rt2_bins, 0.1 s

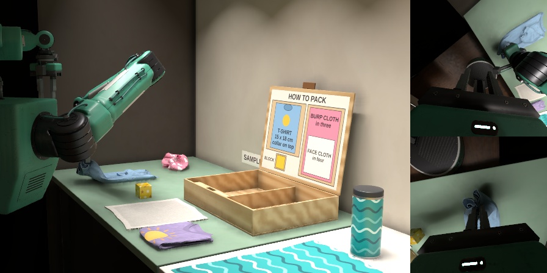R 569 -20 94, -2 1 -100, 70 71 -1, 6. L 547 126 338, 0 0 -100, -1 -100 0, 40. Base. Camera -1210 -982 493, 95 26 -15, 27 -96 0

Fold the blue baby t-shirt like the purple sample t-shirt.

0 133 122 132 134 135 128 245 128 128 128 128 128 128 162 128 128 128
